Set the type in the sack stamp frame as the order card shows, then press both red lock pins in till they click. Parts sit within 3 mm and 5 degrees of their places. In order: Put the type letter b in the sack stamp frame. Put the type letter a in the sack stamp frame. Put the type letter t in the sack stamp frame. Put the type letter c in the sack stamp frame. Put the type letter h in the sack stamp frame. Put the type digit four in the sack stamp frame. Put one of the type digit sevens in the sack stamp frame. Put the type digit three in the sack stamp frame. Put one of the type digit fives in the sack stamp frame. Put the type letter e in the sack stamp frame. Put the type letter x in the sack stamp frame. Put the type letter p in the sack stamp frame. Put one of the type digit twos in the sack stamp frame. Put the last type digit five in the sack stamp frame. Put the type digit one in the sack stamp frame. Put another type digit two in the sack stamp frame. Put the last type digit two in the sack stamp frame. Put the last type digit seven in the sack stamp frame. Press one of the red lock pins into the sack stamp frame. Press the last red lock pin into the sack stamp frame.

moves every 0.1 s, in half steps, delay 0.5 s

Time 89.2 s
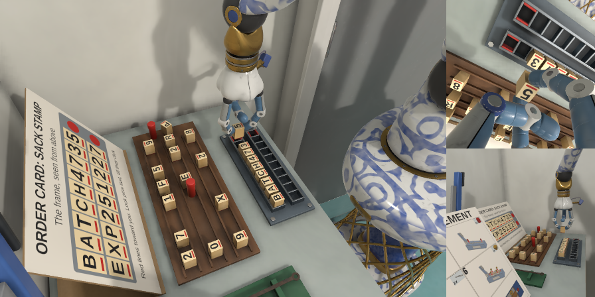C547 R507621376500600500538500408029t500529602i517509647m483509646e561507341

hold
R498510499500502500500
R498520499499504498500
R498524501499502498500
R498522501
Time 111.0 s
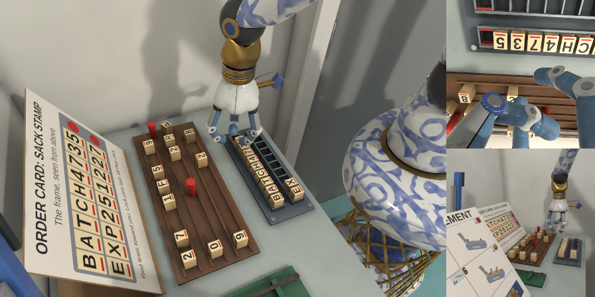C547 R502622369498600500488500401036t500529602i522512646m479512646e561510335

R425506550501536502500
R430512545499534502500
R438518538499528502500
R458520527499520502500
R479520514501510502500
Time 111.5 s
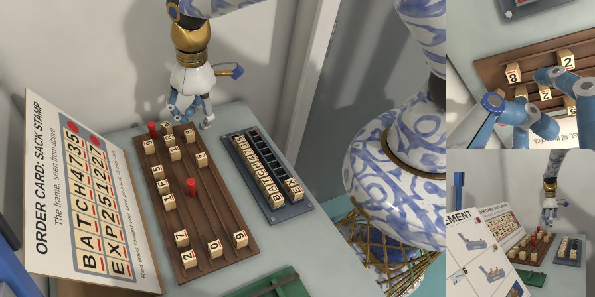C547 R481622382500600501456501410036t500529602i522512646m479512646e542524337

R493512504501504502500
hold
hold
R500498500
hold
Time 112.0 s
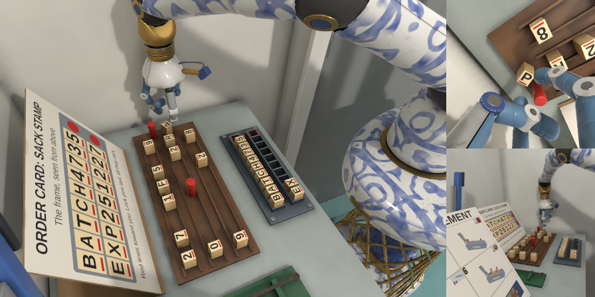C547 R466626392501600500435500424036t500529602i522512646m479512646e529538346

hold
R500508500e496508495
R498516501
R498522501
R501524502
R502524499
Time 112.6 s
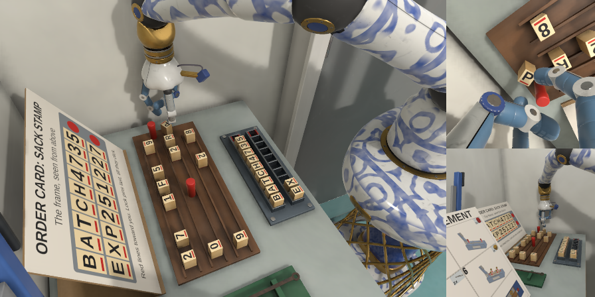C547 R465627392500600500434500425036t500529602i522512646m479512646e528539347

R500518500
R500512500
R500510500
hold
hold
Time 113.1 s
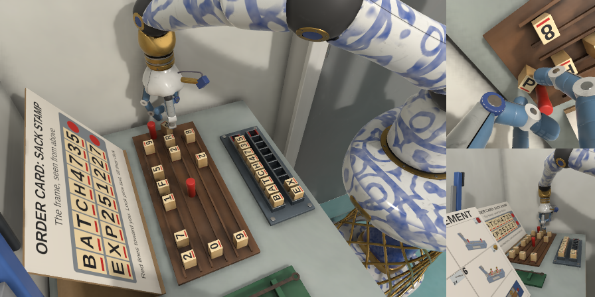C547 R465632392500600500434500425036t500529602i522512646m479512646e527541346

hold
Ri495497500m505497500
hold
hold
Rm502499500
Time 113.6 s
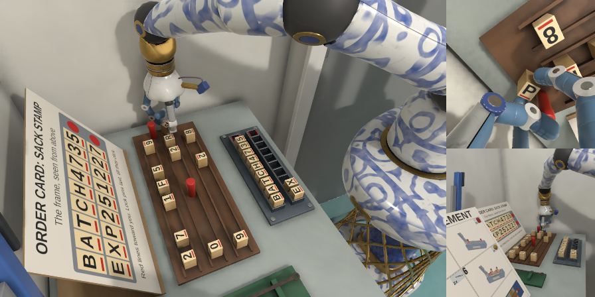C547 R465635392500600500434500425036t500529602i522512646m479512646e526543347

Ri497499500m503499500
Ri495498500m504499500
Ri494498500m505499499
Ri493498499m506499498
Rm507499497
Ri493499497
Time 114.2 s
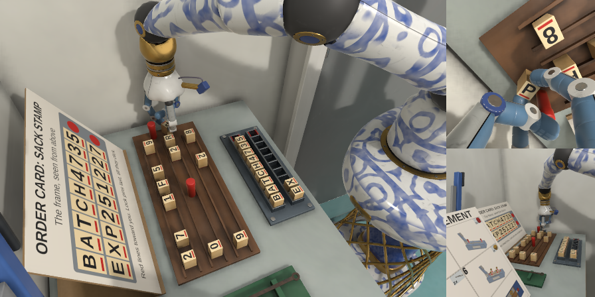C547 R465635392500600500434500425030t500529602i518510647m482510647e526543347

hold
hold
R500488500
R500470500
R500442500
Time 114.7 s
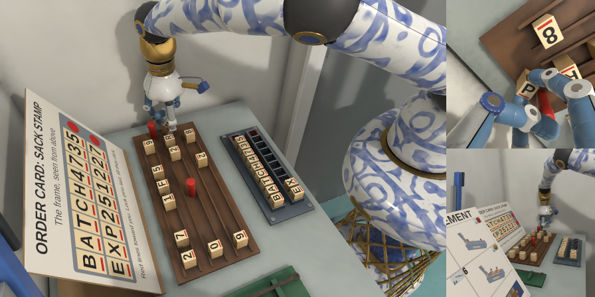C547 R465635392500600500434500425029t500529602i517509648m483509647e526543347

R508424498500506500500e521466492
R536432479500530500500e533458464
R569456458500558500500e547450439
R588478444500576500500e556452426
R593490440499582498500e559460423
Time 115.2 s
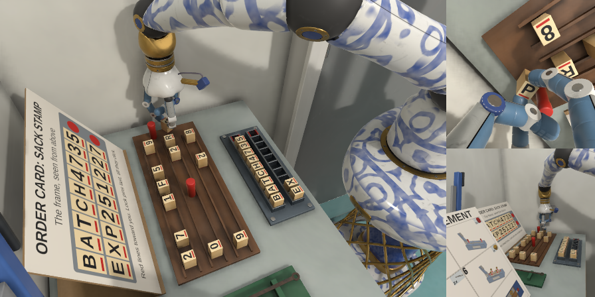C547 R465631392500600500434500425029t500529602i517509647m483509647e527541347

R595498440498582499500e560470427
R595500440498584499500e565476428
R597500439499584496500e567482429
R595502438499584496500e570488430
R597502437497584497500e573494429
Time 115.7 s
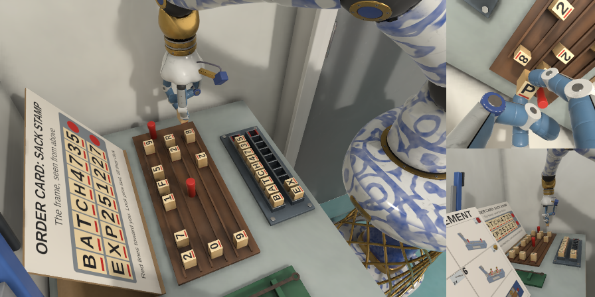C547 R480618383499600500409499459029t500529602i517509647m483509647e537529336

R597502439498584499500e578502430
R597504439499584496500e582510429
R595508440499582496500e584520430
R588518444498576499500e577528434
R574526454498566499500
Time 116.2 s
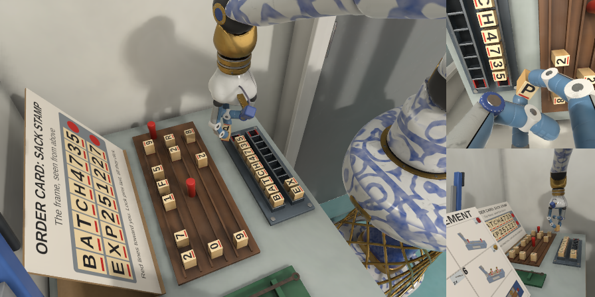C547 R505618368500600500405500532029t500529602i517509647m483509647e555523317

R548528470499542498500
R525526485499522498500
R509516495
R502506499
hold
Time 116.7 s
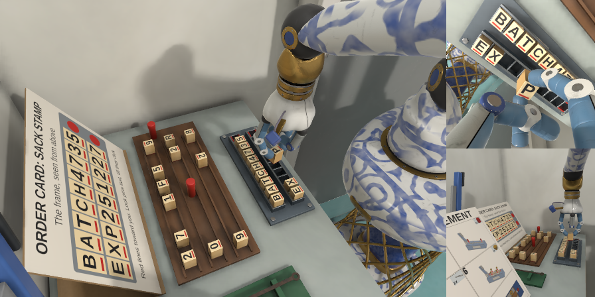C547 R529620353499600498450501586029t500529602i517509647m483509647e577526299

hold
R498510499499502498500
R496520499501504498500
R496524499
R498520501
R500518500
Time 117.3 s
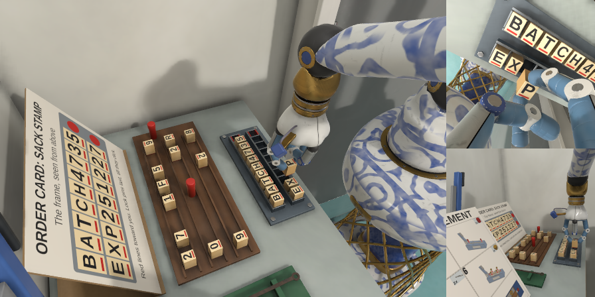C547 R534625350500600498463501593029t500529602i517509647m483509647e582529294

R500516500
R500514500
R501514502
R500514500
R500512500
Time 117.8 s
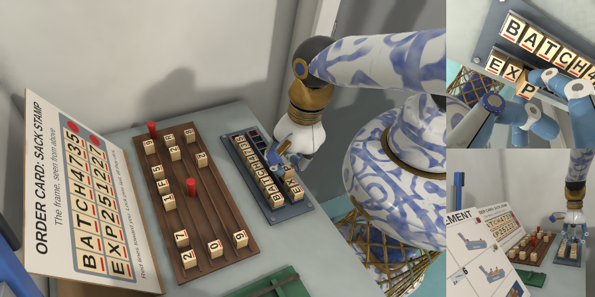C547 R533629350501600499465501594029t500529602i517509647m483509647e579531294

R500506500e497508497
hold
hold
hold
Ri504502500m496502500
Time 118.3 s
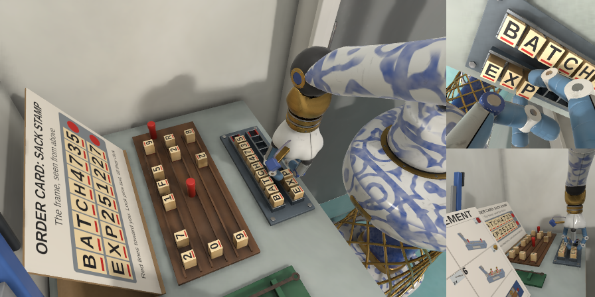C547 R533633350501600499465501594029t500529602i517509647m483509647e576532294

Ri507504500m493504500
Ri509505500m491505500
Ri505503500m495503500
Ri500501500m501500500
Ri498499500
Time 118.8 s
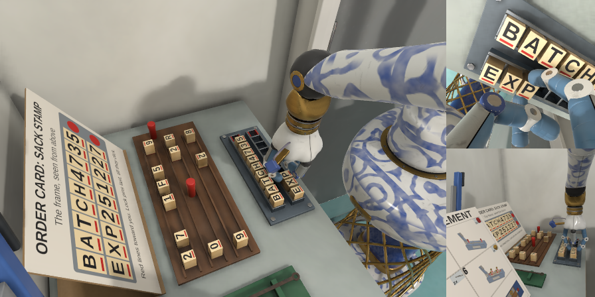C547 R533634350501600499465501594029t500529602i517509647m483509647e576533293

Ri496498500m503498500
Rm502499500
Ri499499500
Ri501501500
hold
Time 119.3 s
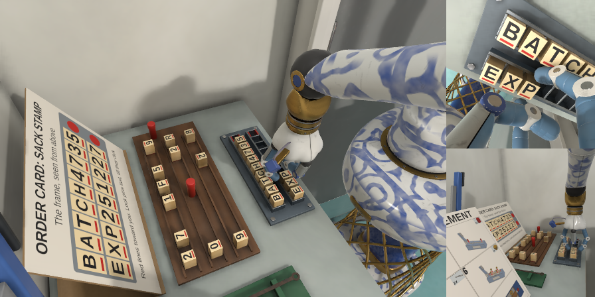C547 R533634350501600499465501594038t500529602i522513647m476513647e576533293

hold
R500486500
R496472501500496500500
R485456506500478500500
R468448513500454500500
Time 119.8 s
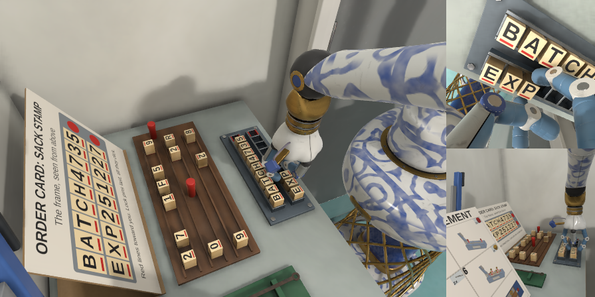C547 R533634350501600499465501594035t500529602i520512647m479512647e576533293

R451456518502432499500e480470533
R441472521502418499500e465474539
R440486521502412499500e456476544
R438492524500410500500e455476548
R438496524501412502500e455480548
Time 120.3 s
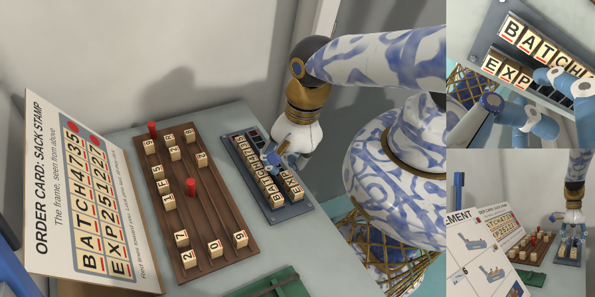C547 R531628350501600499455501589035t500529602i521512647m479512647e578530295

R438498522501412502500e457484547
R438498522501410502500e457488546
R438498522500412500500e459492545
R438498522501410502500e459496545
R438500522501410502500e461498544
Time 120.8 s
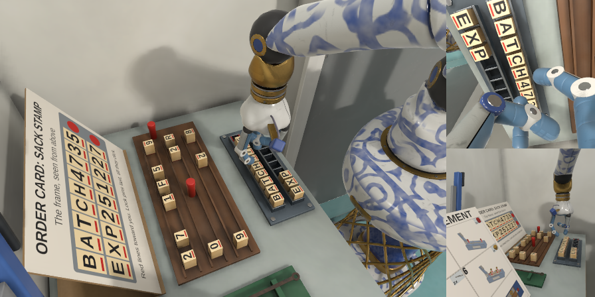C547 R516622356502600500406502534035t500529602i521512647m479512647e569523305

R440498521501412502500e461502544
R440498521500412500500e463506544
R438500522500410500500e461508544
R438502522501412502500e461510544
R440504523501412502500e463514544
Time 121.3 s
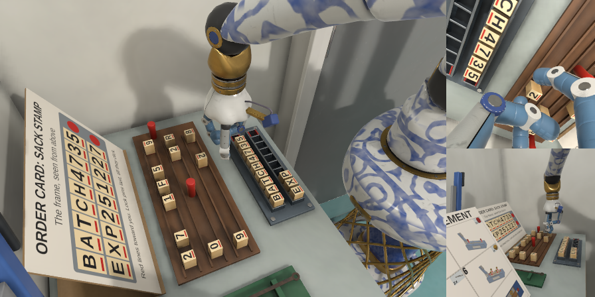C547 R499622361501600500411501454035t500529602i521512647m479512647e557521317

R440506523500412500500e462518542
R443510520500418500500e461522540
R449516517499426502500e467522536
R464522512499448502500
R479522508501470502500
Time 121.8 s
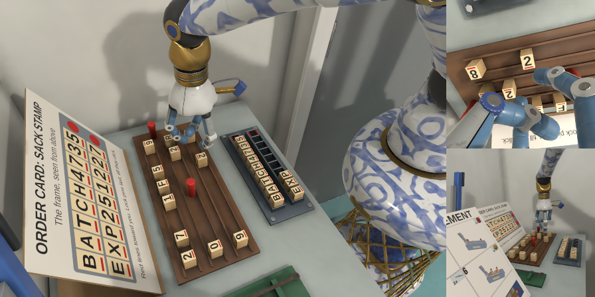C547 R482622367501600501472501404035t500529602i521512647m479512647e546523329

R493514504501486502500
hold
hold
hold
R502508499
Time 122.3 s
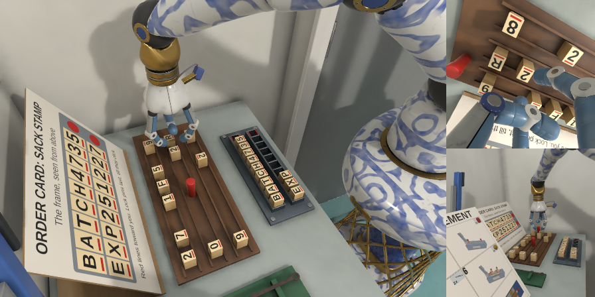C547 R470626371501600500534500406035t500529602i521512647m479512647e537529339

R504518501
R502524501
R501524502
R500522500
R502518499
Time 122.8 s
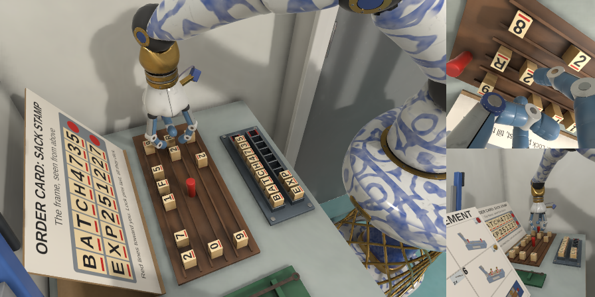C547 R469628371500600500537500407035t500529602i521512647m479512647e536529340

R500514500
R500510500
hold
hold
hold
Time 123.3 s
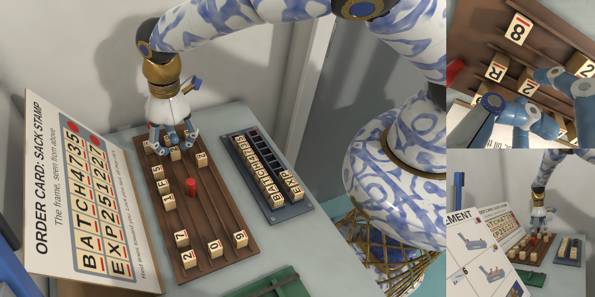C547 R470634371500600500537500407035t500529602i521512647m479512647e534531340

hold
Ri496497500m505497500
hold
hold
hold
Ri497499499m503499499
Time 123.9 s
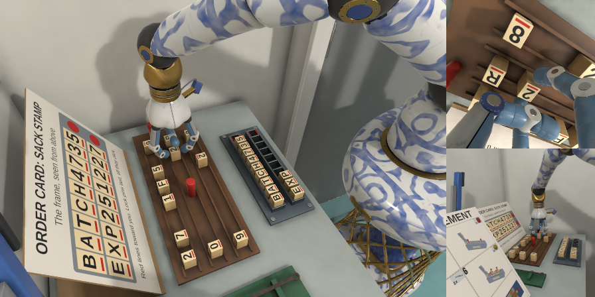C547 R470635371500600500537500407035t500529602i521512647m479512647e534532340

Ri495499498m504499498
Ri494499497m505499497
Ri493499497m506499497
Ri493499497m506500497
Ri493500497
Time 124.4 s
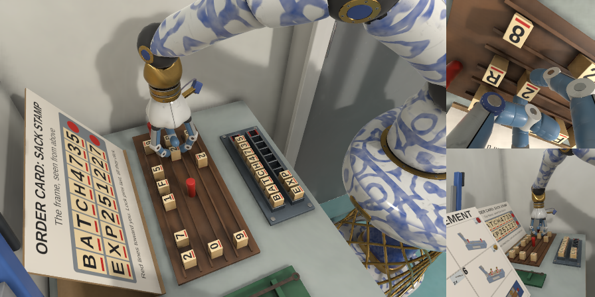C547 R470635371500600500537500407030t500529602i518510647m482510647e534532340

hold
hold
R500486500
R502468499
R508442498
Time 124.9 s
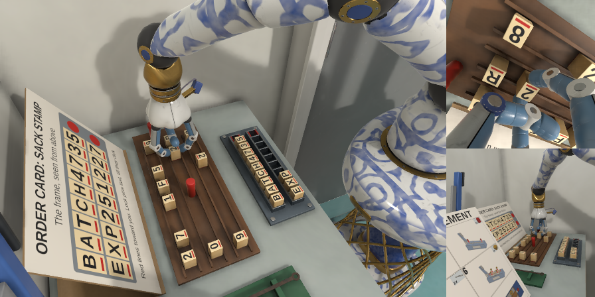C547 R470635371500600500537500407029t500529602i517509646m483509646e534532340

R520424496e533460491
R553432489
R588454481
R608476478499502498500
R614490476
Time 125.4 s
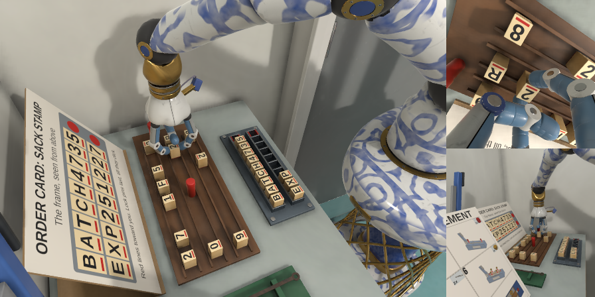C547 R470632371500600500537500407029t500529602i516510646m482510646e535531340

R615498474501500496500e583448493
R615500474e585454499
R615504474e584456511
R614508476e581458523
R604520479e567468525
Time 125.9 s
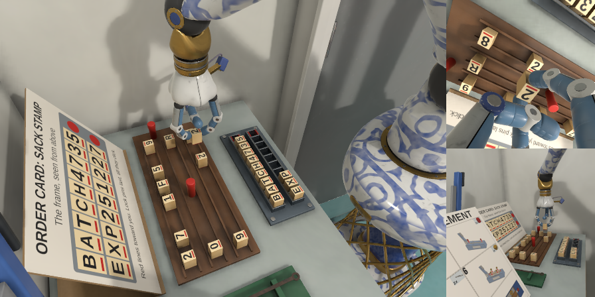C547 R486618368499600500537500407029t500529602i516510646m482510646e550515337

R588530479
R556534486
R529530494
R510518497499502498500
hold
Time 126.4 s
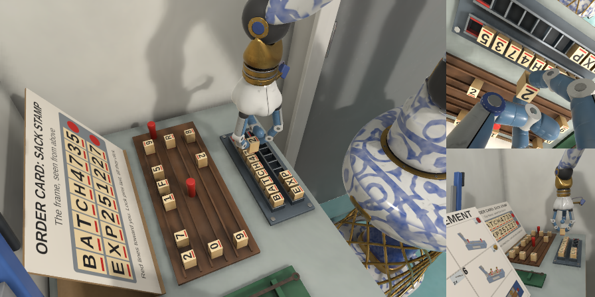C547 R516619362499600500537500407029t500529602i516510646m482510646e573502340

R500500500499500498500
hold
hold
R502510501499500502500
R502520501497500503500
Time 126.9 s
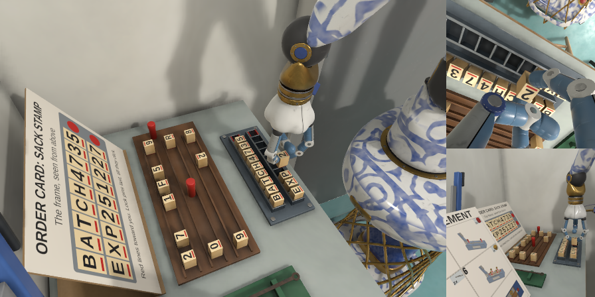C547 R529626359501600501536500407029t500529602i516510646m482510646e578500342

R501522502
R501520502
R502518499
R500516500
R500514500
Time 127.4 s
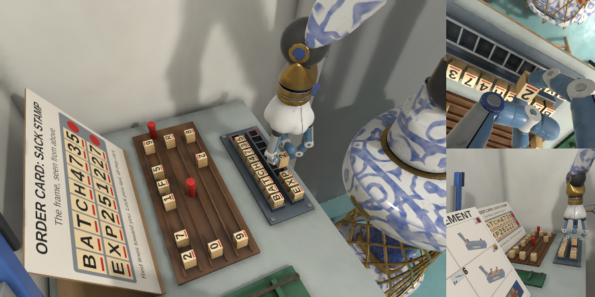C547 R530627359501600500537500407029t500529602i516510646m482510646e577500342

R500512500
R500512500501500502500
R500510500
R500506500
hold
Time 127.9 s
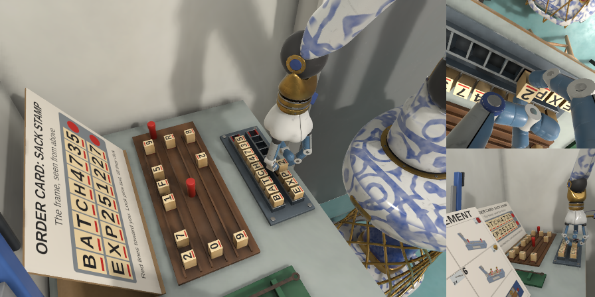C547 R530632359500600499536499407029t500529602i516510646m482510646e572502341

hold
hold
Ri508505500m495503500
Ri507504499m492505500
Ri507504498m492505499
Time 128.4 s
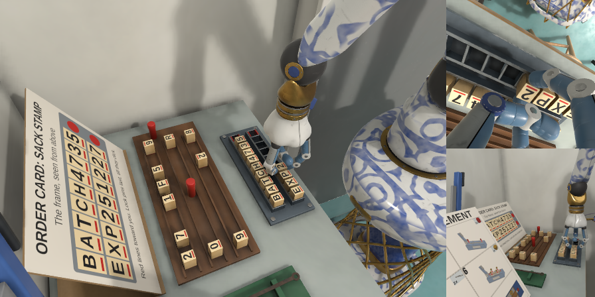C547 R530635359500600499536500407029t500529602i516510646m482510646e569503340

Ri503502500m496502500
Ri500500501m500499501
Ri498499502m504497502
Rm506495501
Rm506495501
Ri499499500m501499500
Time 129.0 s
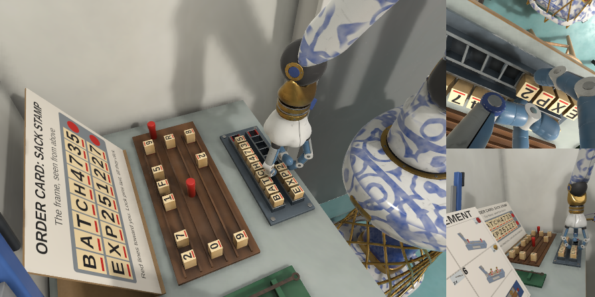C547 R530635359499600499536500407038t500529602i522513645m477513645e569503340

Rm498502500
hold
Rm498502500
R500498500
R500488500m499501500
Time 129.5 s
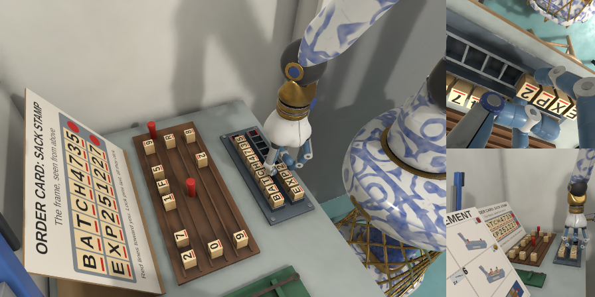C547 R530635359499600499536500407034t500529602i522513646m481510647e569503340

R498476501
R488458501e532488501
R471444500e532490501
R441450498e503502489
R415466499e466520474
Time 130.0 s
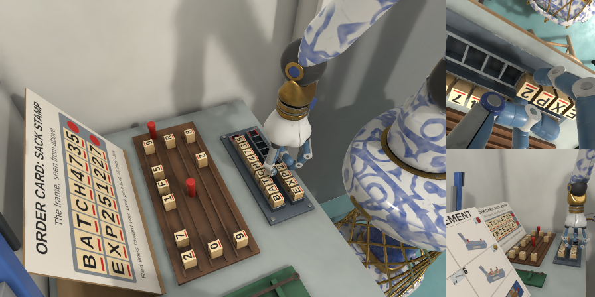C547 R530634359500600499536500407035t500529602i521512646m479512647e570503340

R398482498e439532467
R395492497e429540470
R396496498e428544475
R396498498
R394500499501498502500
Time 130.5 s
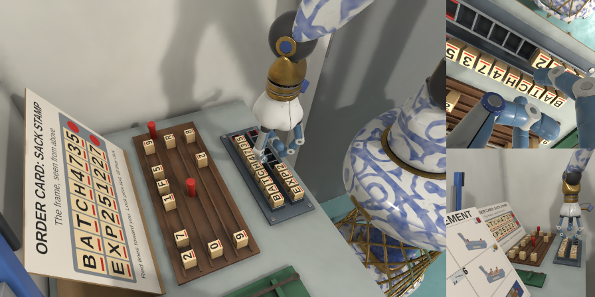C547 R521623359499600499536500407036t500529602i521512646m479512647e575501340

R396502498
R396504498501500502500
R398506498e434564500
R406514498501500502500
R422520497
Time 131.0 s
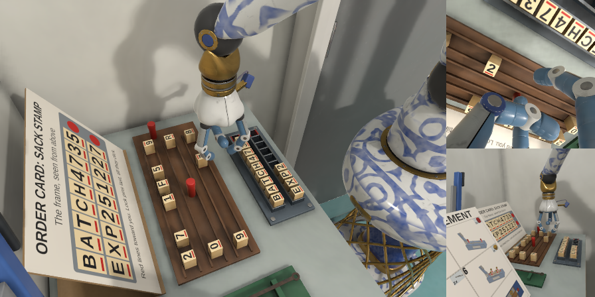C547 R494622358501600499537499407036t500529602i521512646m479512647e557512333

R448522498
R473522499
R490514501
hold
hold
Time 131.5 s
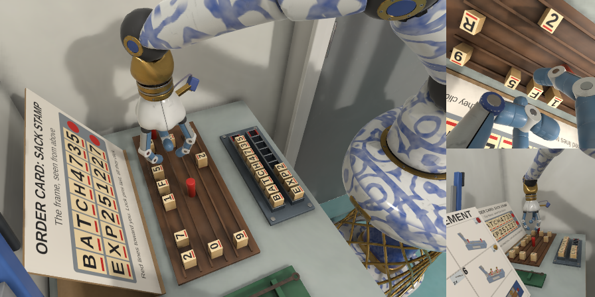C547 R468624357501600500537500407036t500529602i521512646m479512647e540528333

hold
R502508499
R502518499
R500524500
R500524500
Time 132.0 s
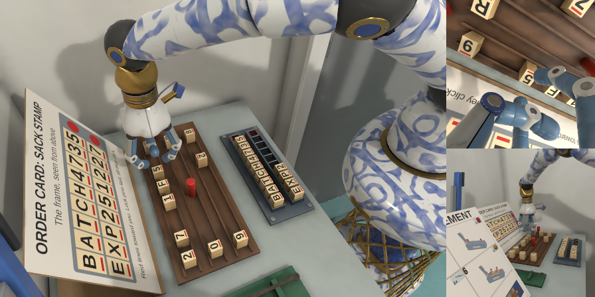C547 R462627357500600500537500407036t500529602i521512646m479512647e534534334

R500522500
R500518500
R500514500
R500510500
hold
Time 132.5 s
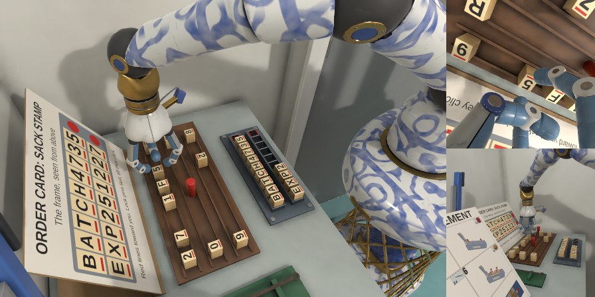C547 R463631357500600500537500407036t500529602i521512646m479512647e534535334

hold
hold
Ri495497501m505497500
Ri495497500
hold
